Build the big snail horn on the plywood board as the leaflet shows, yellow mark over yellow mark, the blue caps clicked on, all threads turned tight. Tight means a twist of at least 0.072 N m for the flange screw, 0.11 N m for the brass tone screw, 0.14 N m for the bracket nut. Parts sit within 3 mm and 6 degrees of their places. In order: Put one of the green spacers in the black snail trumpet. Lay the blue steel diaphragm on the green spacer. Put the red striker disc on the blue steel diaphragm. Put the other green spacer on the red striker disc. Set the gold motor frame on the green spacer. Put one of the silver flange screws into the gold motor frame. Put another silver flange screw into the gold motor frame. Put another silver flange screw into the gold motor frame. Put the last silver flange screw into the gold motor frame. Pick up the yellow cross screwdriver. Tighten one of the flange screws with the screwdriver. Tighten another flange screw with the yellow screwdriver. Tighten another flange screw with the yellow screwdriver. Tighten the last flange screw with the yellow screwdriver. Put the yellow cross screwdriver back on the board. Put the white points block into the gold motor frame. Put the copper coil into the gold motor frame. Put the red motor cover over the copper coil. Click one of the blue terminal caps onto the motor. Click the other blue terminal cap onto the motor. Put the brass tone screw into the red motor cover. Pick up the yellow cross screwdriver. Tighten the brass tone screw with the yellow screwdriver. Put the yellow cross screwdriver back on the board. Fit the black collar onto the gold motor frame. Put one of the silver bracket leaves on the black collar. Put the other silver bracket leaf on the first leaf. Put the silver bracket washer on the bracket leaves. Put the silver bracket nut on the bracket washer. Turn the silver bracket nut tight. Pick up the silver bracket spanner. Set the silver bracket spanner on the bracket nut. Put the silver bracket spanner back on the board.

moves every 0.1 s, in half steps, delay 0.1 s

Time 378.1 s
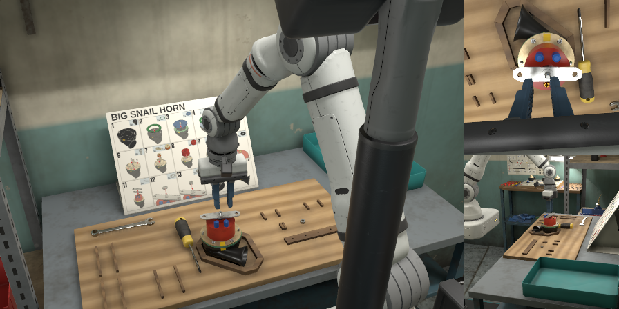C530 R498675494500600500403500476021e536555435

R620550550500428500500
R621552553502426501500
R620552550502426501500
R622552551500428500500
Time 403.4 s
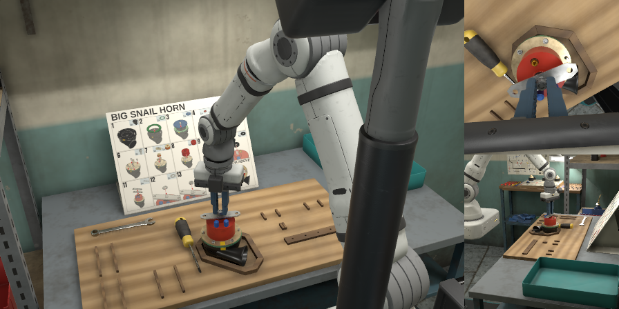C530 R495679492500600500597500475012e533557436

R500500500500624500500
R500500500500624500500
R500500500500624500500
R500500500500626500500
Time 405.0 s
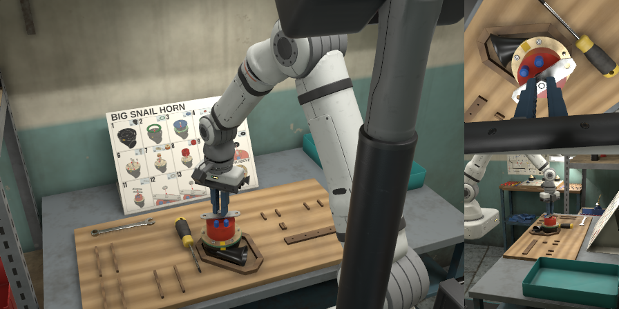C530 R495679492500600500414500551012e533557436

R500500500500626500500
R500500500500626500500
R500500500500626500500
R500500500500624500500
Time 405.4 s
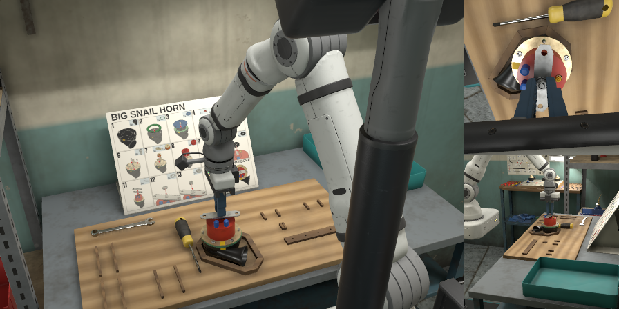C530 R495680492500600500483500599012e533557436

R500500500500624500500
R500500500500600500500
R500500500500554500500
hold
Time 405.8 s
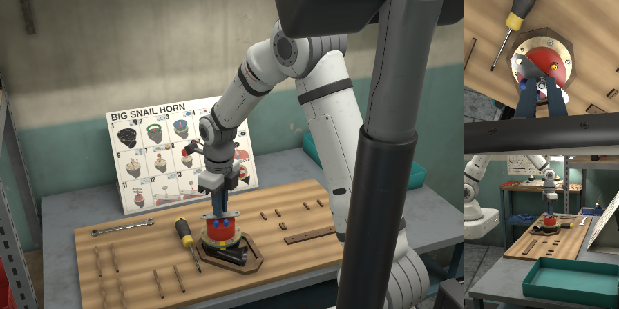C530 R495680492500600500561500580012e533557436

hold
hold
R500500500500500500510
R500500500500500500507
hold
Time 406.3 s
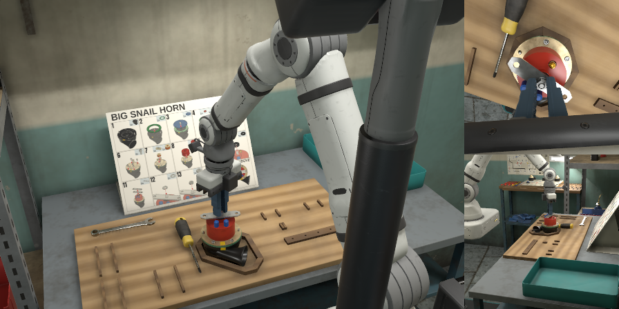C530 R495680492500600500566500575012e533557436

hold
hold
hold
R500500500500474500500
R500500500500428500500
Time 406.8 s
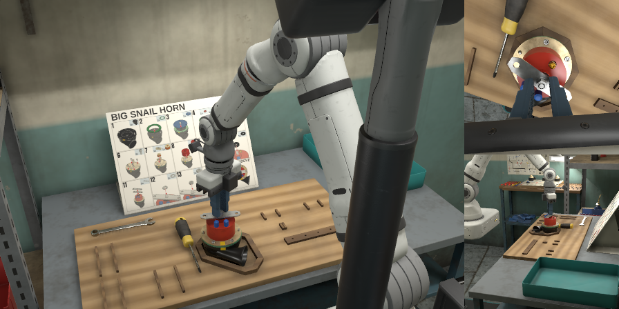C530 R494680492500600500565500576019e533557436

R500500500500390500500
R501500498500376500500
R501500498500376500500
R500498500500376500500
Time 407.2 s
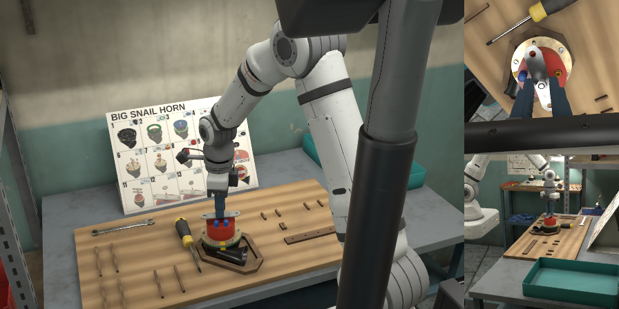C530 R495680492500600500497500600019e533557437

R500498500500374500500
R500500500500374500500
R500500500499374502500
R500500500499376502500
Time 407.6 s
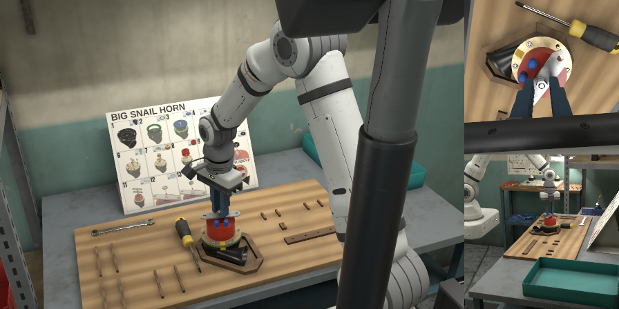C530 R495680492500600501421500562019e533557436

R500500500500376500500
R500500500500374500500
R500500500500374500500
R500500500500376500500
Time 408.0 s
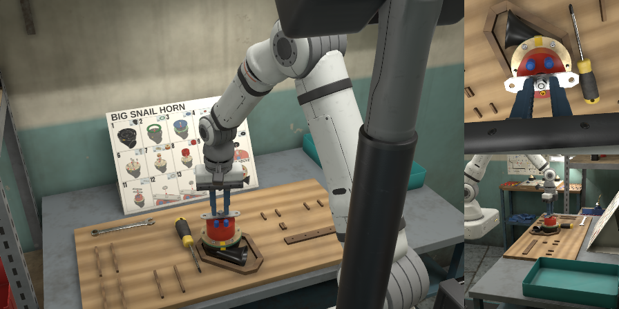C530 R494680492500600500402500479019e533557437

R501500498500376500500
R501498498500374500500
R500498500500374500500
R500500500500374500500
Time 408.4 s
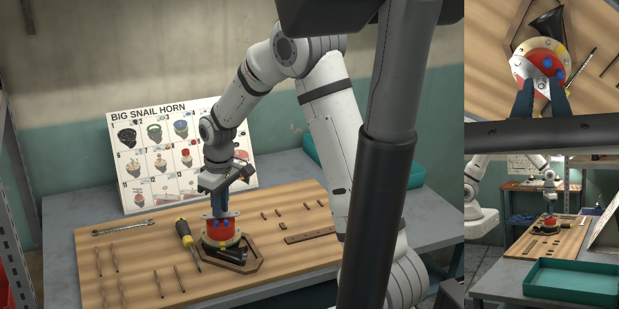C530 R495680492500600500453500412019e533557437

R500500500500376500500
R500500500500376500500
R500500500499376502500
R500500500499374502500
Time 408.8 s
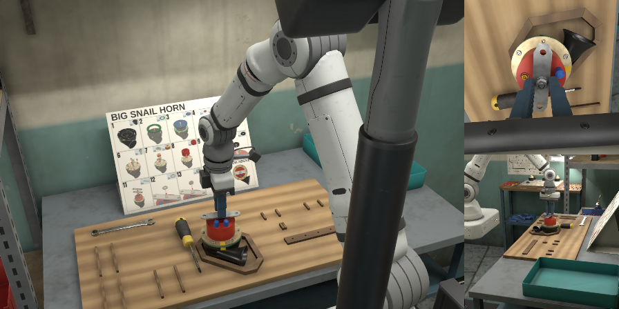C530 R494680492500600500537500407019e533557437

R500500500500374500500
R501498498502374501500
R500498500500402500481
R500500500500448500500
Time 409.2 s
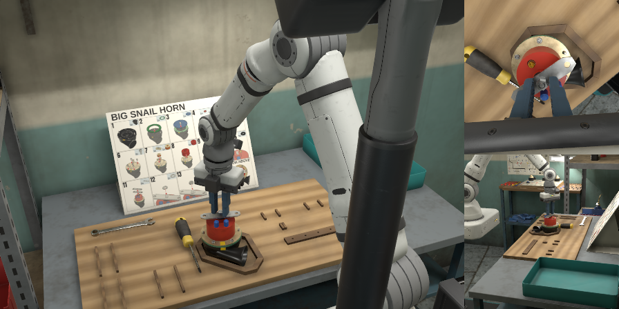C530 R494680492500600500595500468019e533557437

hold
hold
hold
hold
R500500500500526500500
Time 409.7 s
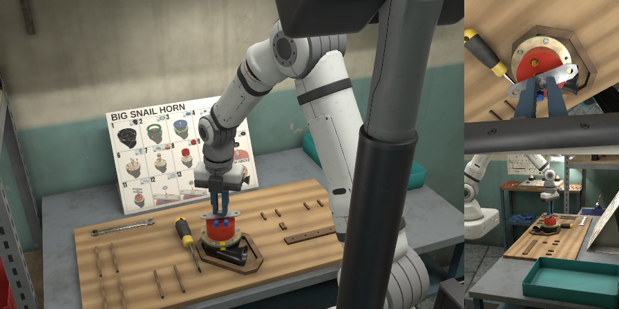C530 R495680492500600500598500481012e533557437

R500500500500572500500
R500500500500610500500
R500500500500624500500
R500500500500624500500
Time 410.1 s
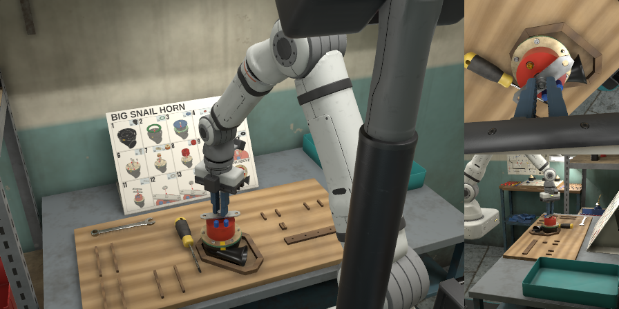C530 R495680492500600500581500442012e533557437

R500500500500624500500
R500500500500624500500
R498500499501626498500
R500500500499626497500
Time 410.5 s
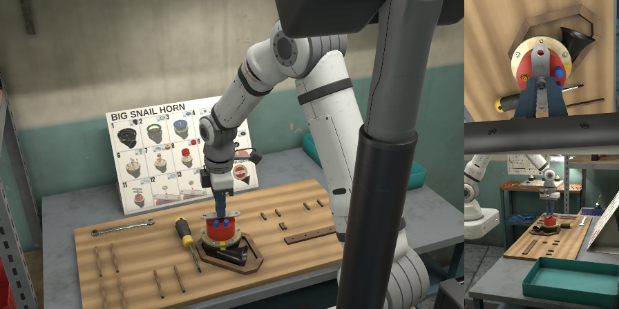C530 R495680492500600500508500400012e533557437

R500500500500626500500
R500500500500624500500
R500500500500624500500
R500500500500626500500
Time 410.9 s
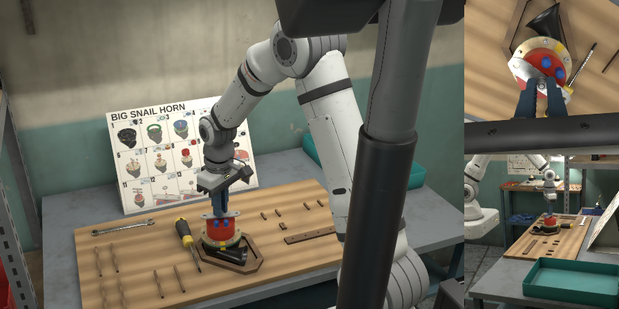C530 R495680492500600500429500430012e533557437

R500500500500626500500
R500500500500624500500
R500500500500624500500
R500500500500626500500
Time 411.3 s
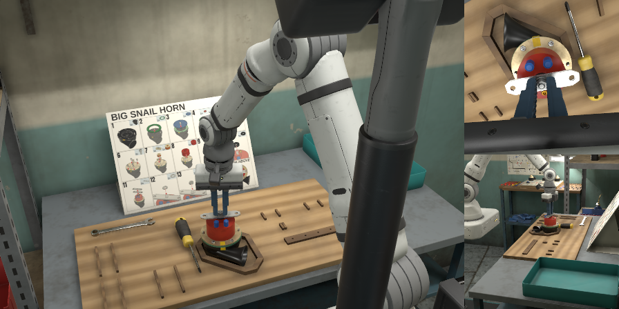C530 R495680492500600500400500509012e533557437

R500500500500626500500
R500500500500626500500
R500500500498624499500
R500500500498624499500
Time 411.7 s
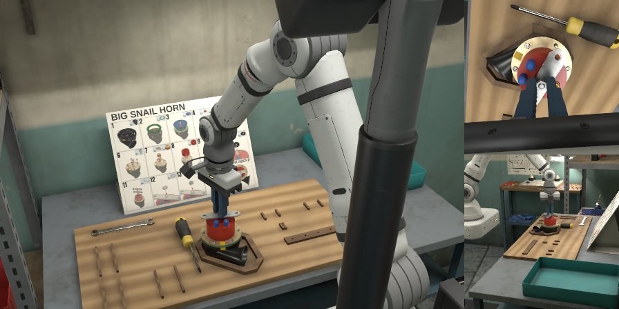C530 R494680492500600500443499582012e533557437

R500500500500626500500
R500500500501626498500
R500500500501626498500
R500500500500598500500
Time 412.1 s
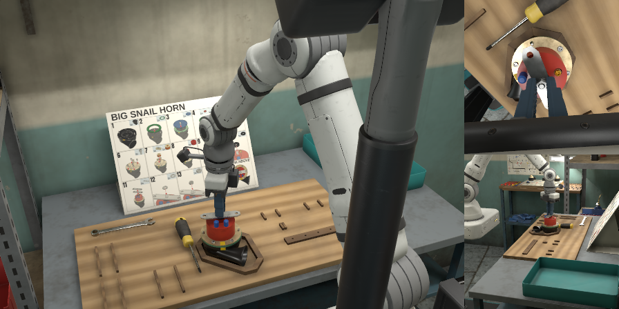C530 R494680492500600500527500596012e533557437

R500500500500552500500
R500500500500516500500
hold
hold
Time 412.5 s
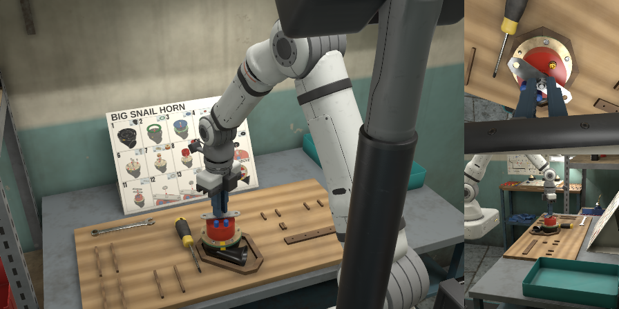C530 R494680492500600500566500575012e533557437

R500500500500500500510
R500500500500500500507
hold
hold
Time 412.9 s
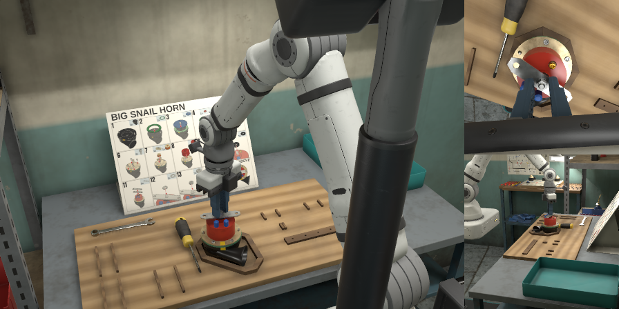C530 R494680492500600500566500575022e533557437

R501498498500492500500
R501498498500450500500
R500500500500406500500
R500500500500380500500
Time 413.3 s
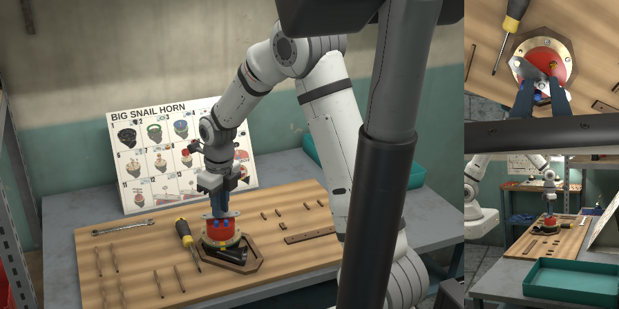C530 R495680492500600500556500583019e533557437

R500500500500376500500
R500500500500376500500
R500500500499376502500
R500500500499374502500
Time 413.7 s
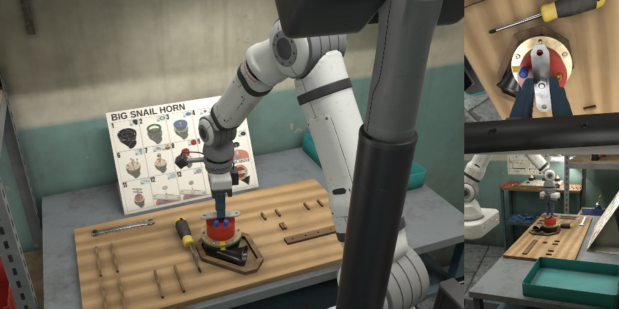C530 R495680492500600500476500597019e533557437

R500500500500374500500
R500498500500374500500
R500498500500376500500
R500500500499376502500
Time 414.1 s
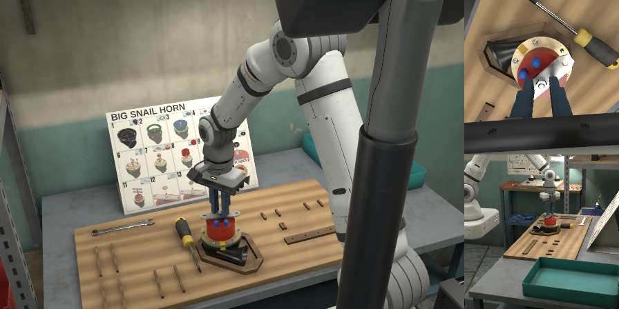C530 R494680492500600500410500543019e533557437

R501500498500374500500
R500500500500374500500
R500500500500374500500
R500500500500376500500
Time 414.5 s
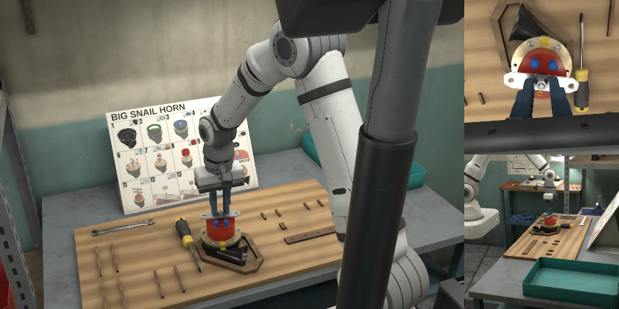C530 R494680492500600500409500459019e533557437

R501500498500376500500
R501498498500376500500
R500500500499374502500
R500500500499374502500
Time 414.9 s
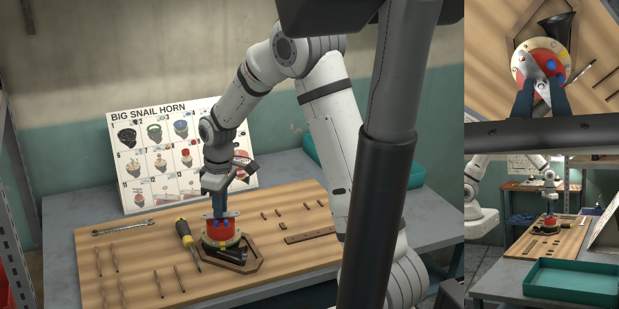C530 R495680492500600500472500404019e533557437

R500500500500374500500
R500498500500376500500
R500500500500376500500
R500500500500376500500
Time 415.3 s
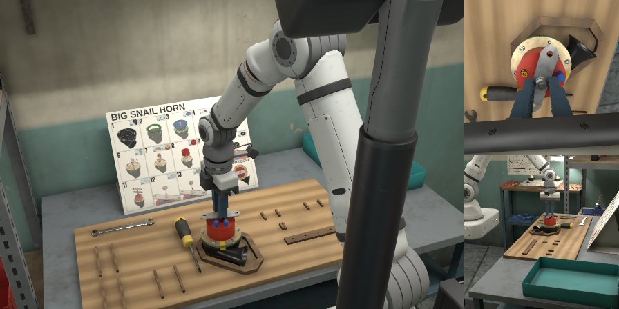C530 R494680492500600500556500417019e533557437

R501500498502382501481
R500498500501422503500
R502500501499468502500
hold
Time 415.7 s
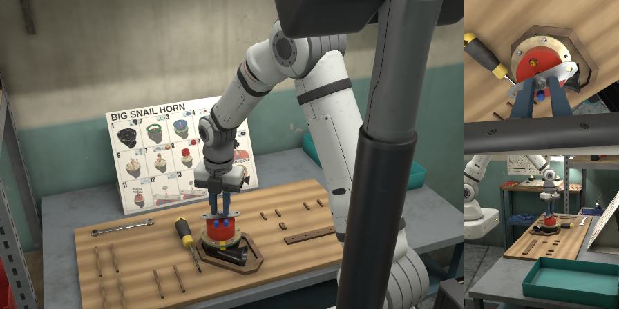C530 R495680492500600500598500478017e533557437

hold
hold
R500500500501508498500
R500500500501548498500
